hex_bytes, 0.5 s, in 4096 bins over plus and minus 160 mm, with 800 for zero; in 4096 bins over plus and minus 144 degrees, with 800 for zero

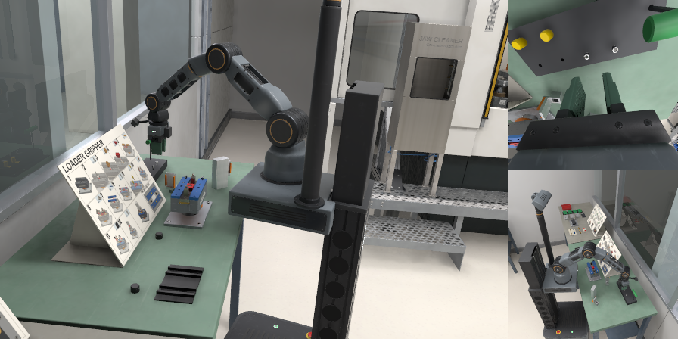R -334 546 1643, 0 100 1, 14 -1 99, 30. Base. Camera 1516, 2 34 94, 100 -6 0

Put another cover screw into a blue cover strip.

8ED7A996E7FF7F67DAAEA800800800
